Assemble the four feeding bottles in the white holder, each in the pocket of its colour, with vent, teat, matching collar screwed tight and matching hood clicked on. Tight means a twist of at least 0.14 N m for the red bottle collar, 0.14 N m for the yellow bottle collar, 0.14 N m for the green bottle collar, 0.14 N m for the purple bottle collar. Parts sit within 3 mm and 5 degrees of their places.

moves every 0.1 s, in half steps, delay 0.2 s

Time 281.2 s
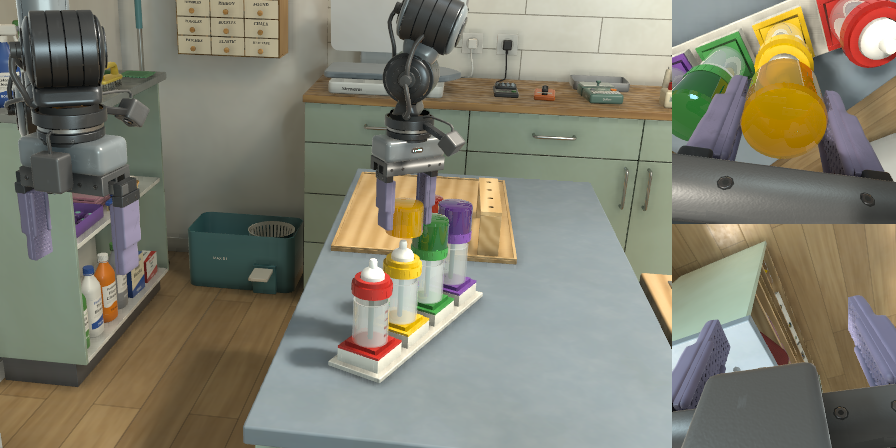C521 R437584444500600500405500531094e406561523 L528604531500600501410501456054e551506594

L500538498498500500500
L500544500
L500538500
L500530498
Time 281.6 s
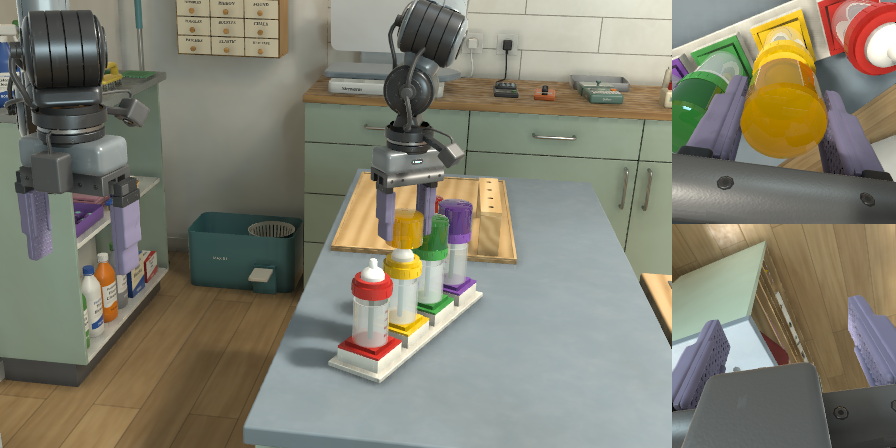C521 R437584444500600500405500531094e406561523 L528610531500600500410500456055e549509594

L500526500
L500522502
L500520500
L500522500
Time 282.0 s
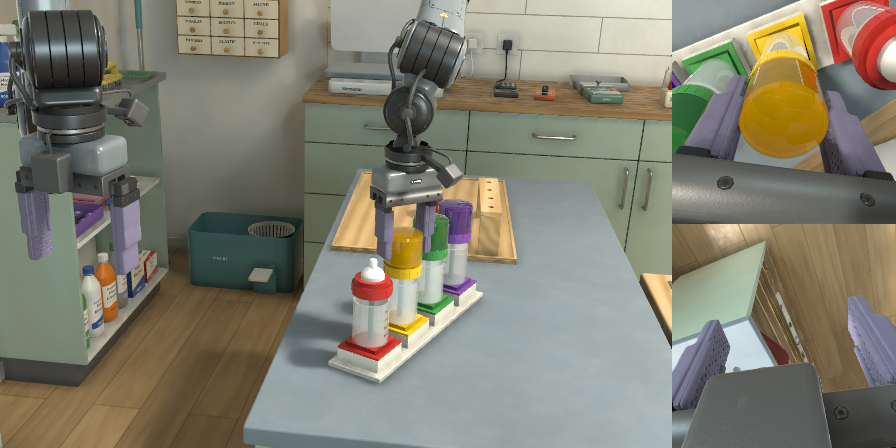C521 R437584444500600500405500531094e406561523 L528616531500600500410500456056e547512593

L500524502
L500524502
L498522502
L499512504
L499502504
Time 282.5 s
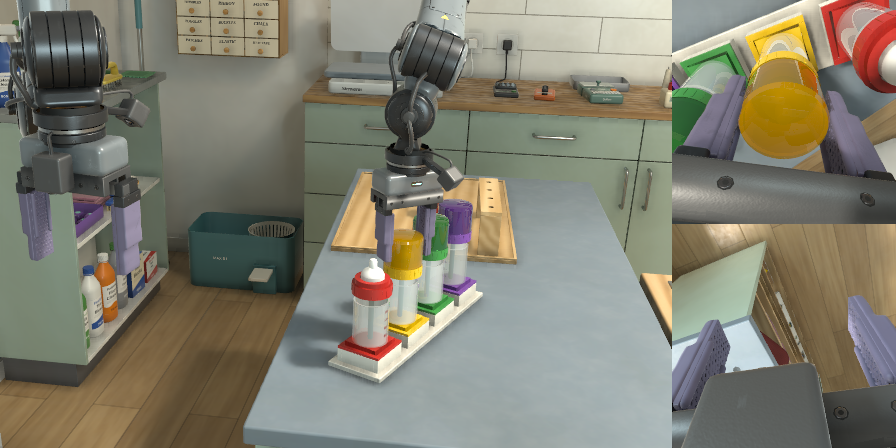C521 R437584444500600500405500531094e406561523 L529616530500600500410500456057e547512593

L500492502
L500486502
L500488500
hold
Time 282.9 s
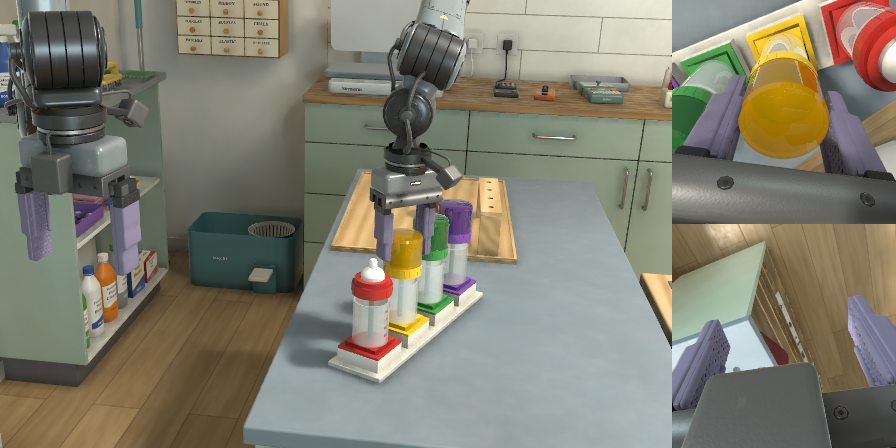C521 R437584444500600500405500531094e406561523 L528615531500600499410500456057e548512594

L500498500
hold
hold
L500504500
L500508500
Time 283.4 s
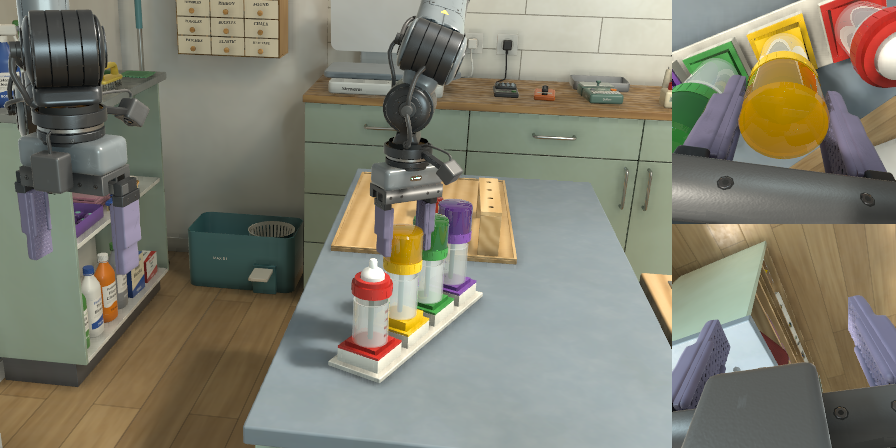C521 R437584444500600500405500531094e406561523 L528614531500600499410500456057e548511594

L500508500
L500506502500500500513
hold
hold
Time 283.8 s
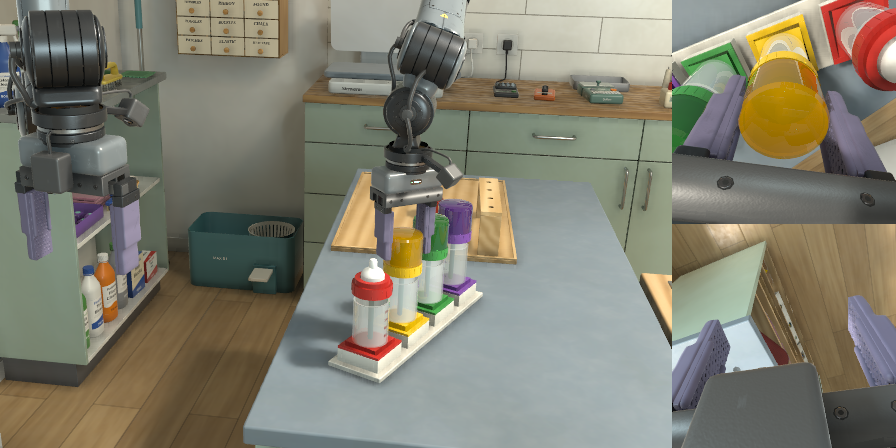C521 R437584444500600500405500531094e406561523 L528616531500600499410500456057e548512593

L500500500
hold
hold
hold
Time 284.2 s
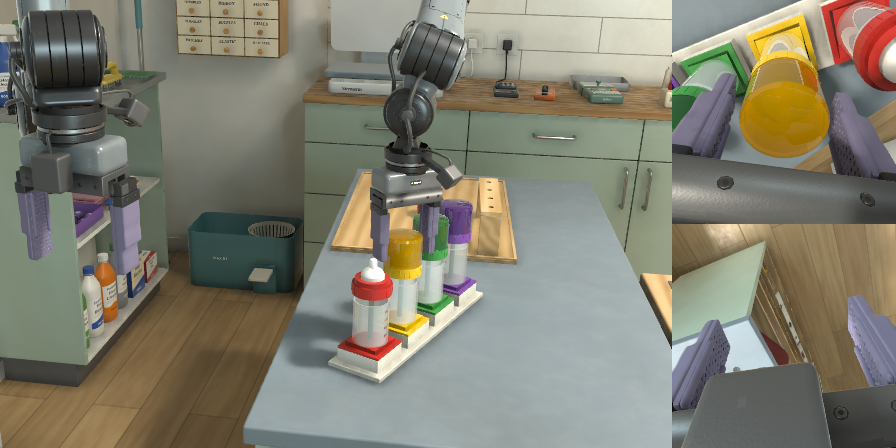C521 R437584444500600500405500531094e406561523 L528616531500600499410500456070e547512593

hold
L500476500
L500450502
L505430509
L505422526502500502504e531450522
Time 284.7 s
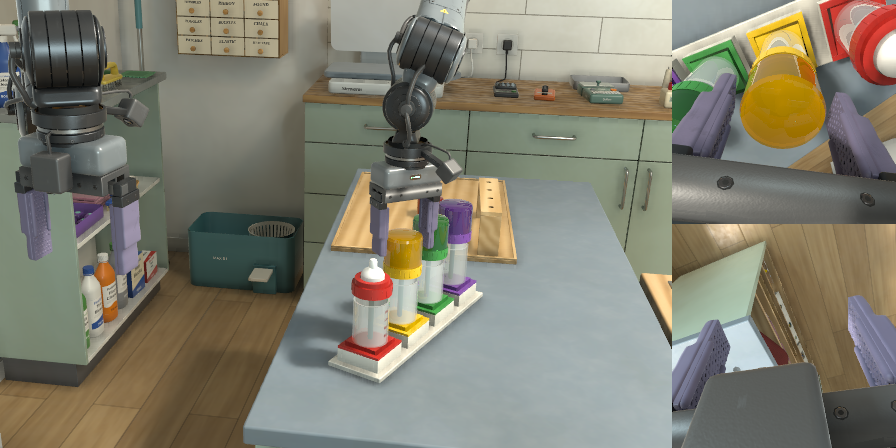C521 R437584444500600500405500531094e406561523 L528610531500600499410500456070e549510594

L511444557e536458548
L517476587500500500500e536478578
L517496603
L517500601
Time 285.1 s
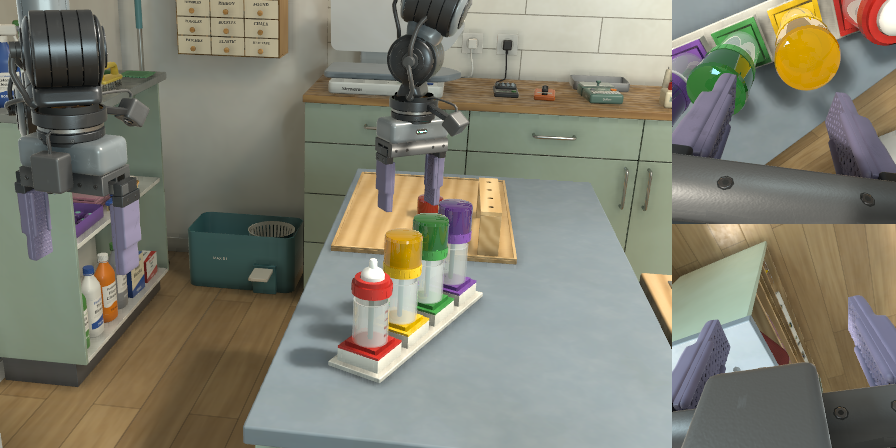C521 R437584444500600500405500531094e406561523 L531598543500600500410500456070e557502606

L519502600
L519504602
L519508600
L519514598
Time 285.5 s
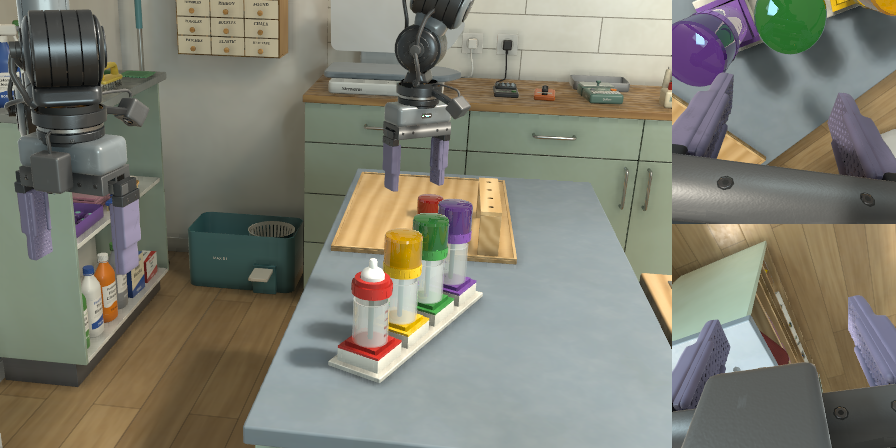C521 R437584444500600500405500531094e406561523 L535598566500600500410500456074e561500628

L519522598
L518530596
L518534594e481486585
L518534594
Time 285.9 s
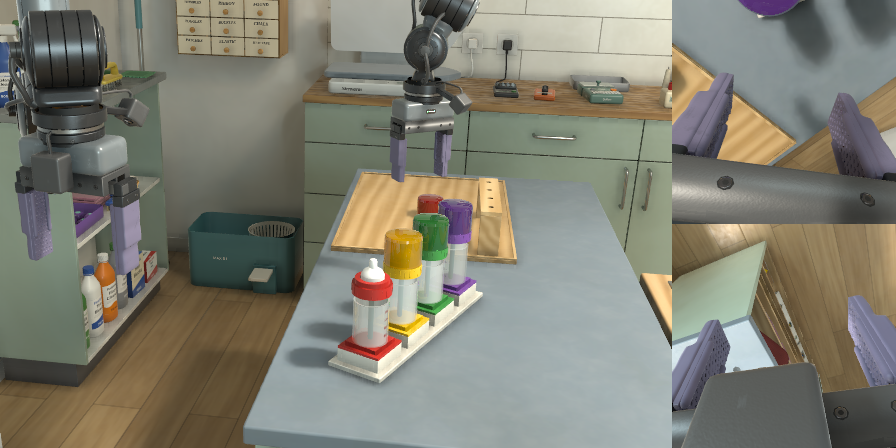C521 R437584444500600500405500531094e406561523 L539603588500600500410500456074e559498650

L520534594
L518534596
L518534596
L518534594
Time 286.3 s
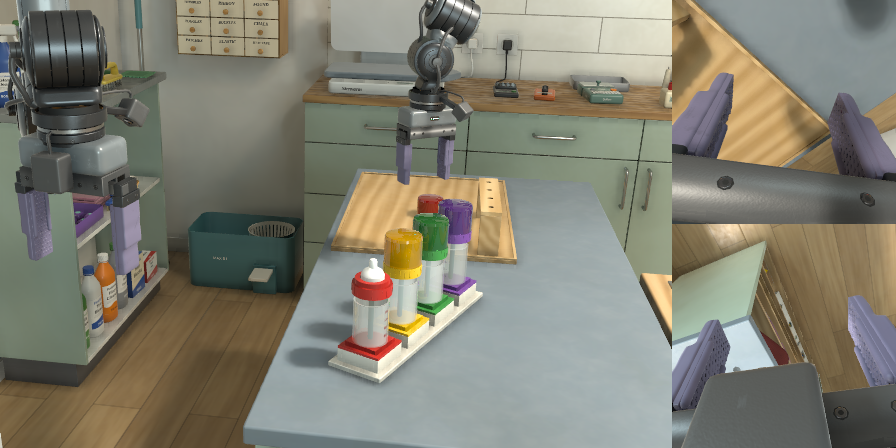C521 R437584444500600500405500531094e406561523 L543611609500600500410500456074e552495668

L518534594
L518534594500500500500
L518536594
L518534594
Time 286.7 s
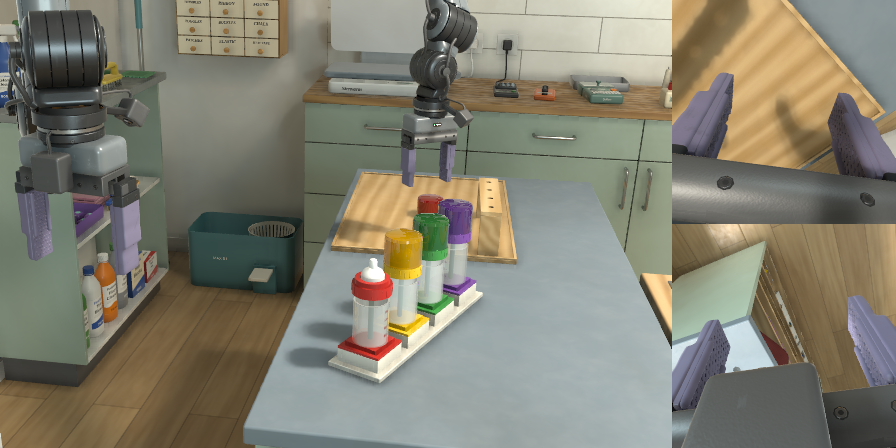C521 R437584444500600500405500531094e406561523 L548618630500600500410500456074e545492680

L518534594
L518534594
L518534592
L517532588
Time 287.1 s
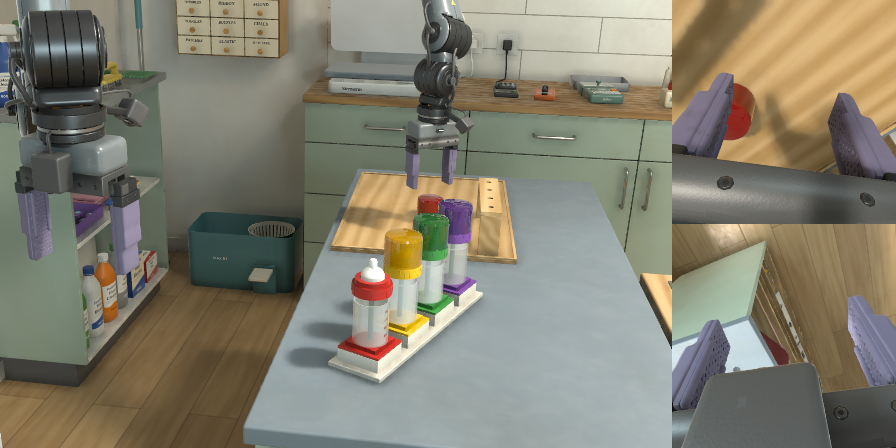C521 R437584444500600500405500531094e406561523 L552626652500600500410500456074e541490686

L513524571
L509518551
L505510526
hold
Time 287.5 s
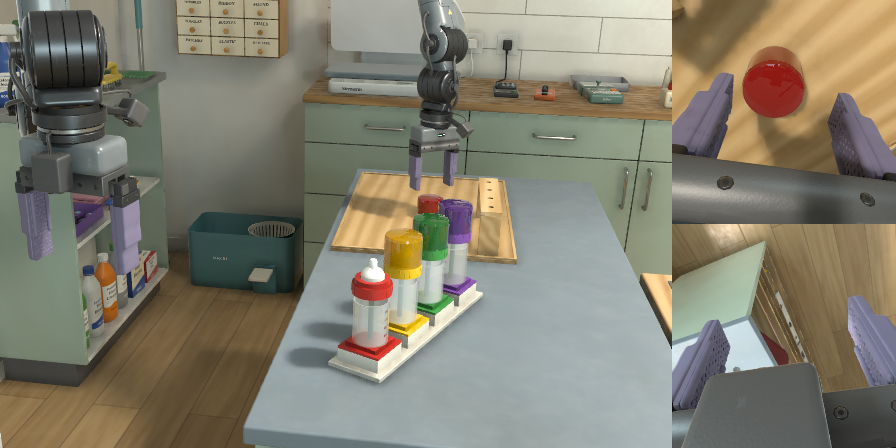C521 R437584444500600500405500531094e406561523 L555632668500600500410500456074e539491687

hold
hold
hold
L500516500
L500536500e515526476
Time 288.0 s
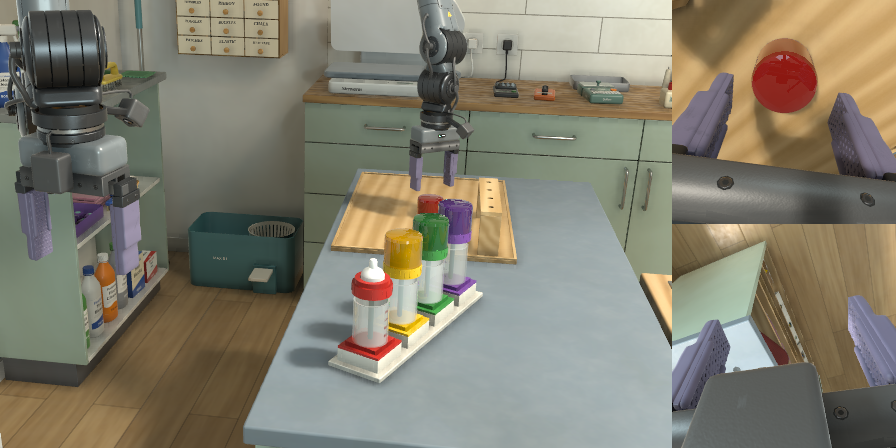C521 R437584444500600500405500531094e406561523 L555632669500600500410500456074e539491687

L498548500e522536465
L500550500e518540465
L500544500e509538473
L498534500
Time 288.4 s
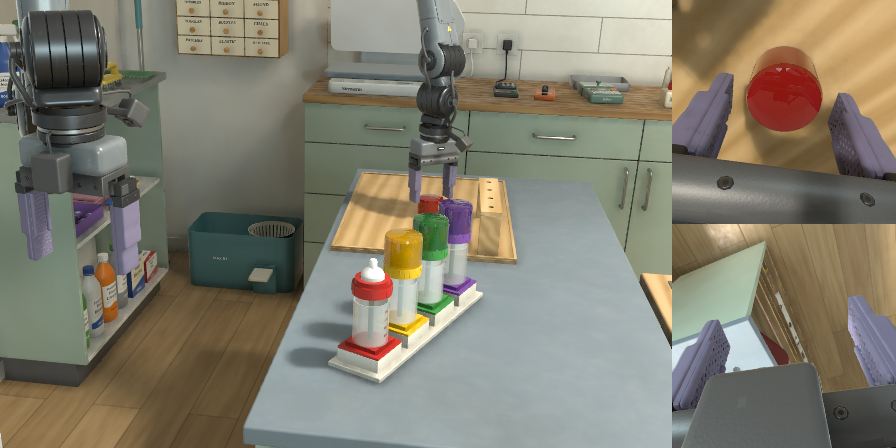C521 R437584444500600500405500531094e406561523 L555642669500600500410500456074e543498680

L500518500
hold
hold
L500500500500500500472
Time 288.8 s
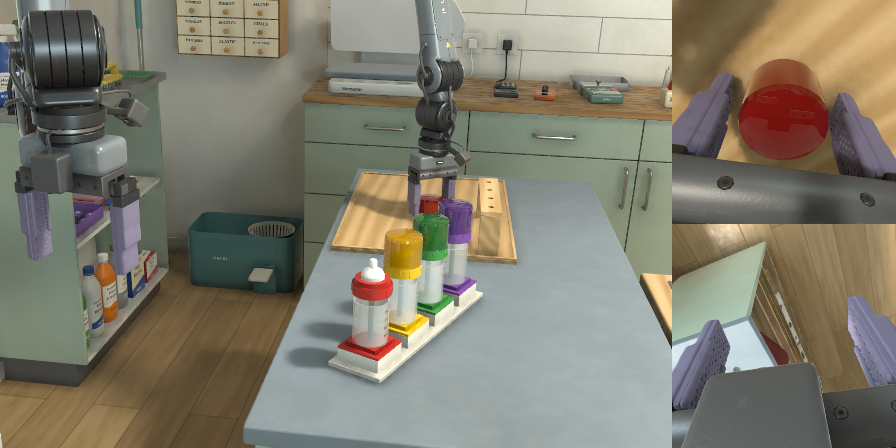C521 R437584444500600500405500531094e406561523 L555647669500600500410500456074e543503678

hold
hold
hold
hold
hold
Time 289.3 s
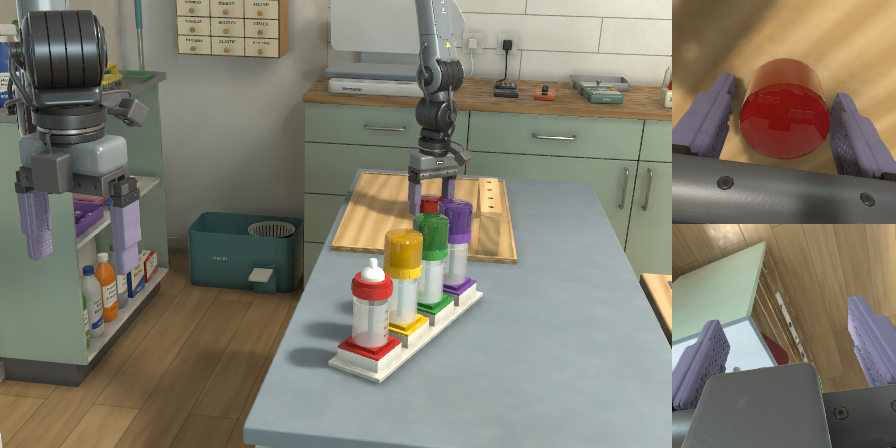C521 R437584444500600500405500531094e406561523 L555647669500600500410500456058e543503678

hold
hold
L499480490
L495458474
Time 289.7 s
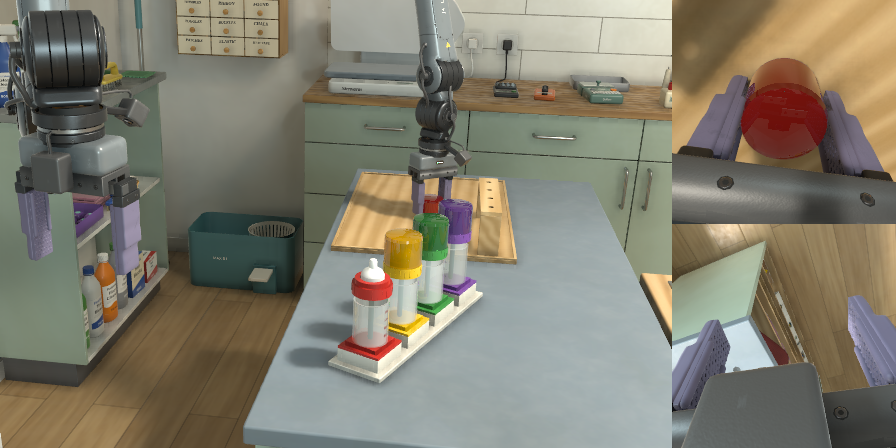C521 R437584444500600500405500531094e406561523 L555647669500600500410500456054e543503678

L490450451
L482452426500502500500
L478458410
L476462408
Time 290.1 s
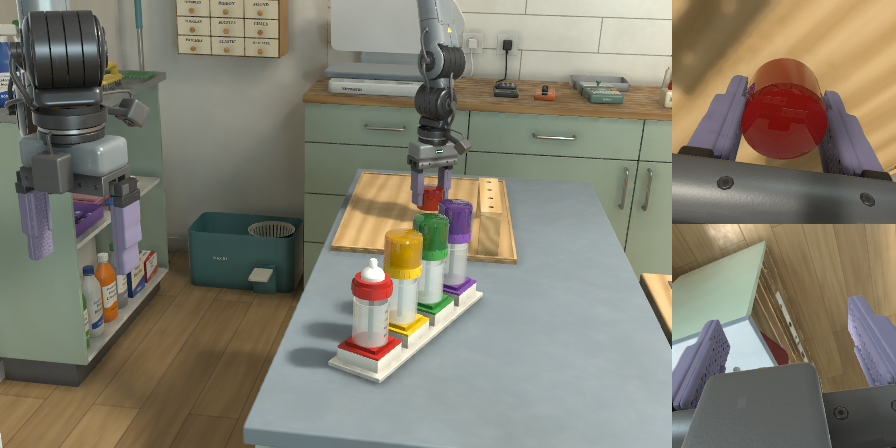C521 R437584444500600500405500531094e406561523 L552637658500600500410500456054e543495682

L476464406500502502500
L478464406
L478464406500502500500
L476464406
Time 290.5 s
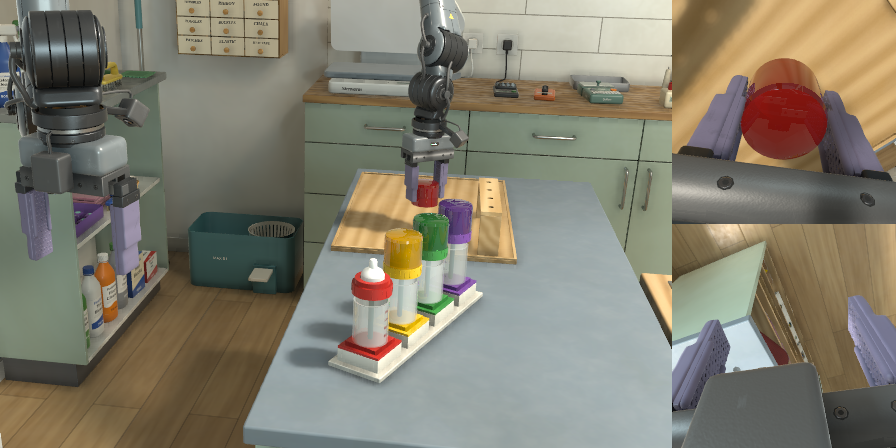C521 R437584444500600500405500531094e406561523 L547628637500600500410500457054e545495679

L478464406e526512454
L478464406500502500500e531510446
L478464406
L476466408
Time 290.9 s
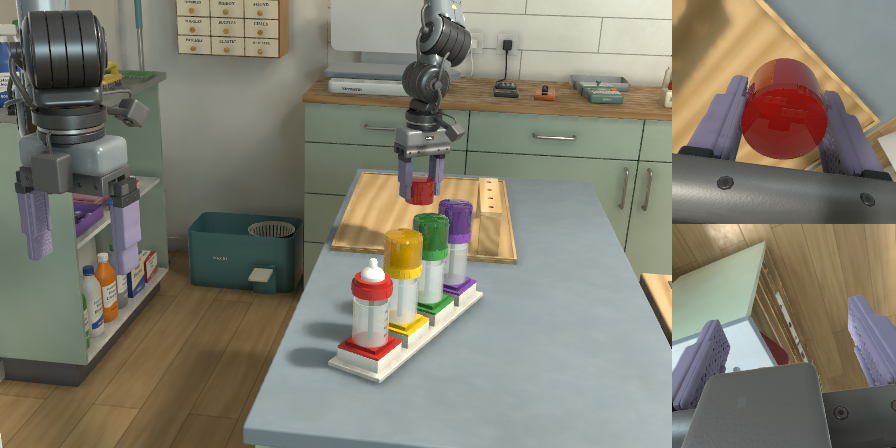C521 R437584444500600500405500531094e406561523 L542620616500600500409500459054e551497669

L478466406
L478464406500502502500
L478464406
L478464406502502500500
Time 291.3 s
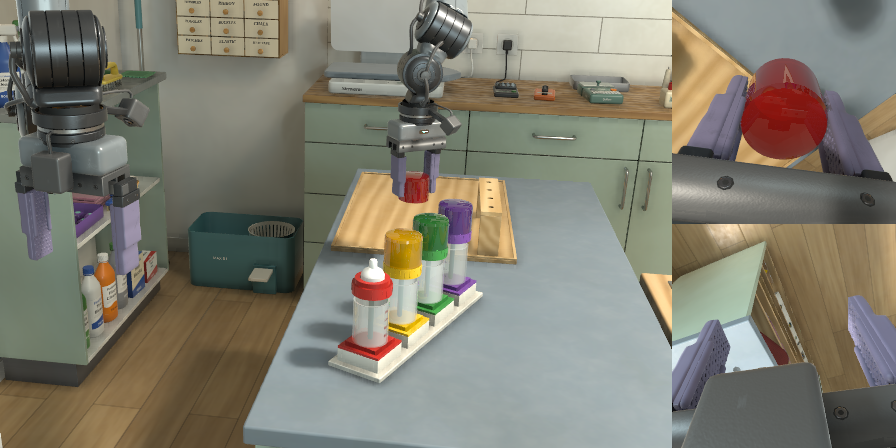C521 R437584444500600500405500531094e406561523 L537612595500600500409500459054e557500654

L476464406
L476464406500502500500e512498406
L476466406e506496404
L478472406500502500500e500496403
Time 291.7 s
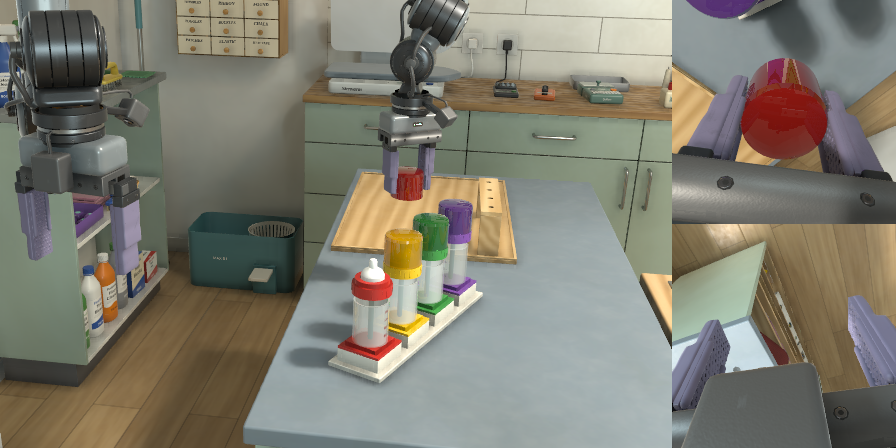C521 R437584444500600500405500531094e406561523 L532604574500600500408500460054e560502634

L477482402500502500500e491502402
L475490400500502500500
L475496400
L475498400500502500500e473490399
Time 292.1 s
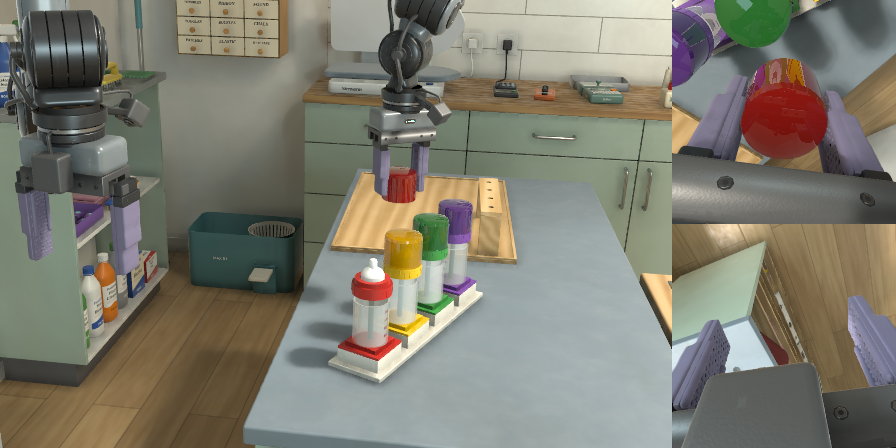C521 R437584444500600500405500531094e406561523 L526599552500600500408500462054e558502612

L475502400e467482397
L477504400498502498500
L476512404
L476518410500502500500
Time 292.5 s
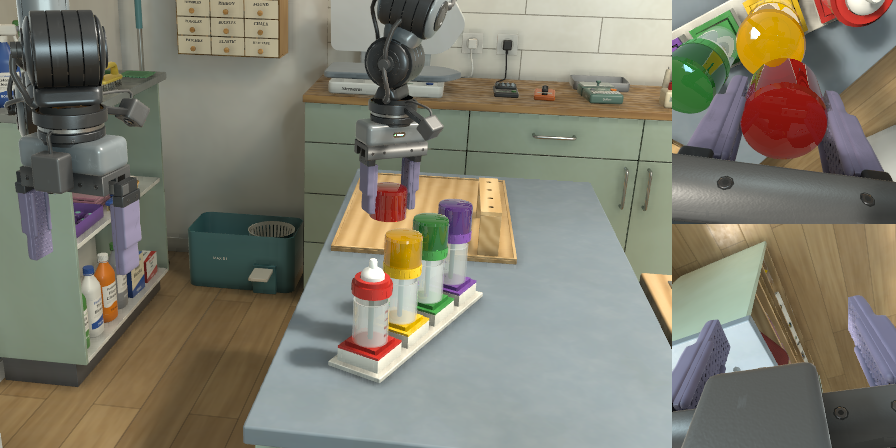C521 R437584444500600500405500531094e406561523 L521600530500600500407500463054e550501590

L481516428
L487514447
L495508474
L499502492
